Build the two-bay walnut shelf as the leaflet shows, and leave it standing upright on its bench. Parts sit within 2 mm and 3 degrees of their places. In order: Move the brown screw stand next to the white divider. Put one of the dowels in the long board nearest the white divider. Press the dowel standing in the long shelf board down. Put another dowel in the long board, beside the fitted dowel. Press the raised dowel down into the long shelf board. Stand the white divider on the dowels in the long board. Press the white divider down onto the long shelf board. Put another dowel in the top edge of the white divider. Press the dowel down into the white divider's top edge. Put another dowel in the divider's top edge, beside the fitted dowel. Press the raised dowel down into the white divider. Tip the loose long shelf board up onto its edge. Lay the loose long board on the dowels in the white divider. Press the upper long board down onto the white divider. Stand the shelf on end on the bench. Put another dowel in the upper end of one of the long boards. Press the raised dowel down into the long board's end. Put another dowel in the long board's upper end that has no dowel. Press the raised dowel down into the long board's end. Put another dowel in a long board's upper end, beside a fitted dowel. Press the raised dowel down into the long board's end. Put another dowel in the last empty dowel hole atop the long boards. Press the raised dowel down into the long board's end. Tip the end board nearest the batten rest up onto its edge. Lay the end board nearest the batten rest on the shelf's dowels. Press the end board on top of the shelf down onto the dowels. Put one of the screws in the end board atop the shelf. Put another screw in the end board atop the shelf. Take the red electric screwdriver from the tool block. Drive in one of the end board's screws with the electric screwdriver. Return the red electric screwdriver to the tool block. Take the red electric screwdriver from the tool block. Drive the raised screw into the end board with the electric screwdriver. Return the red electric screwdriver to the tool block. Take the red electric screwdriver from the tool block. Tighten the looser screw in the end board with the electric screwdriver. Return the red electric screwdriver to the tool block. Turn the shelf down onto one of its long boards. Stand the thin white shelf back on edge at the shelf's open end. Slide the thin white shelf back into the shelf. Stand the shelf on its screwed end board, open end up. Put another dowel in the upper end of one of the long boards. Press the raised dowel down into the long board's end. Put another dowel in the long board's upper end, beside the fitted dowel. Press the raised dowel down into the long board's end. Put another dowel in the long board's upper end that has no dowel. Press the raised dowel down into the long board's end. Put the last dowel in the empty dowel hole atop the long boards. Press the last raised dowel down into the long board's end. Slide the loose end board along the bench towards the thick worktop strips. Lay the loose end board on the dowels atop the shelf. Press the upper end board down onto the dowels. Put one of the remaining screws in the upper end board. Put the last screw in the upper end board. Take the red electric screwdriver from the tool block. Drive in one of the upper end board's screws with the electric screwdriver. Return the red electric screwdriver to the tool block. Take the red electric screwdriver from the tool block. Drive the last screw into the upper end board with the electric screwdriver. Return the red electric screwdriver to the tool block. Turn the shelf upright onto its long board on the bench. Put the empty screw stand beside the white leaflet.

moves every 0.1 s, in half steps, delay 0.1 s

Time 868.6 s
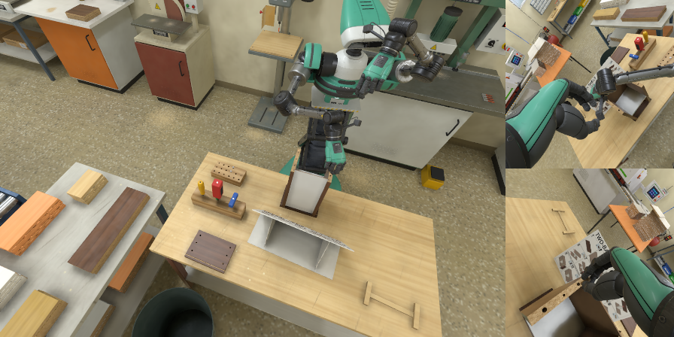C552 R593710410500600500519500402000t515541624i524555625m506553625r490541562l479540556e549698500 L609640446506600500566496575022t515472624i524434626m507435625r490460566l479461559e686641490

hold
R499506504494500499500
R499512506486500496500
R499516508486500496500e473520521
